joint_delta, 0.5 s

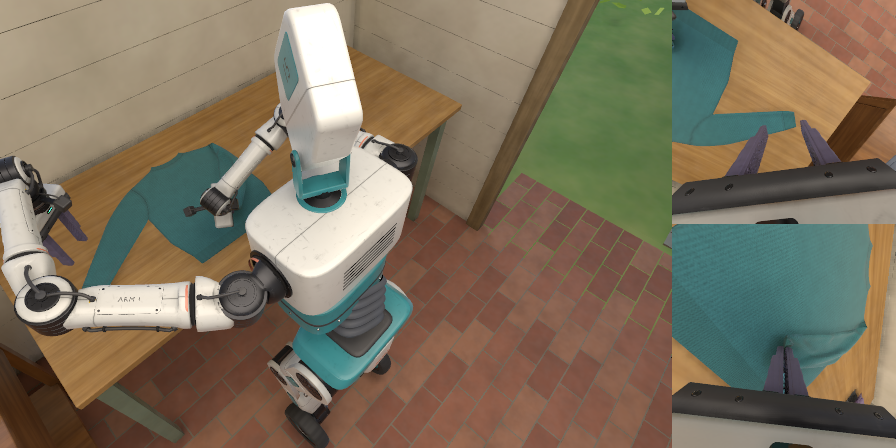R joints 93 -6 -117 84 -112 86 -136, 503 -15 26, 45 -35 -82, 64 -51 57, 3. L joints 106 53 -95 71 -83 101 -123, 531 399 218, 0 0 -100, -61 79 0, 61. Torso joints 339. Base. Camera -301 388 1053, 39 -46 -79, -74 -67 2

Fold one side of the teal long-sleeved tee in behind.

R506492507504507510506533 B500500500
